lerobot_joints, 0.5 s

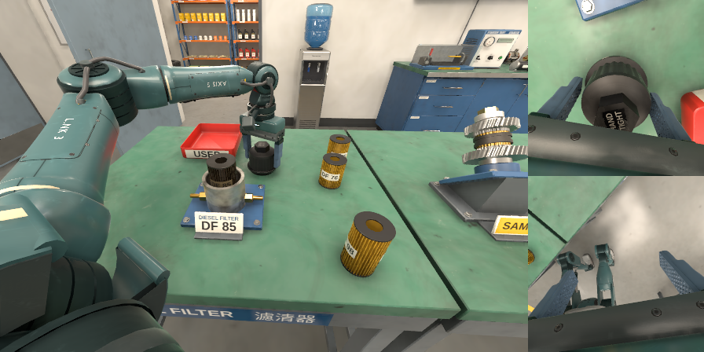R joints -15 135 41 95 -45 101 -148, 377 -298 251, 0 0 -100, 0 -100 0, 110. L joints 114 51 -112 83 -75 89 30, 516 329 38, 0 -1 -100, -2 100 -1, 86. Torso joints 245. Base. Head 34 36. Camera 102 48 339, 67 45 -59, 55 -83 0
{"right_j1.pos": -14.8, "right_j2.pos": 134.7, "right_j3.pos": 40.7, "right_j4.pos": 95.0, "right_j5.pos": -44.5, "right_j6.pos": 101.2, "right_j7.pos": -147.9, "right_grip.pos": 100, "left_j1.pos": 113.8, "left_j2.pos": 51.2, "left_j3.pos": -112.1, "left_j4.pos": 83.2, "left_j5.pos": -74.7, "left_j6.pos": 88.5, "left_j7.pos": 30.0, "left_grip.pos": 79, "t1.pos": 245.3, "forward.pos": 0.0, "left.pos": 0.0, "turn_left.pos": 0.0, "pan.pos": 33.6, "tilt.pos": 36.1}

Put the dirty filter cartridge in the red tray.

{"right_j1.pos": -14.7, "right_j2.pos": 134.7, "right_j3.pos": 40.7, "right_j4.pos": 95.1, "right_j5.pos": -44.5, "right_j6.pos": 101.2, "right_j7.pos": -147.9, "right_grip.pos": 100, "left_j1.pos": 119.0, "left_j2.pos": 50.3, "left_j3.pos": -108.9, "left_j4.pos": 80.6, "left_j5.pos": -72.4, "left_j6.pos": 96.7, "left_j7.pos": 25.5, "left_grip.pos": 79, "t1.pos": 245.3, "forward.pos": 0.0, "left.pos": 0.0, "turn_left.pos": 0.0, "pan.pos": 33.5, "tilt.pos": 36.1}
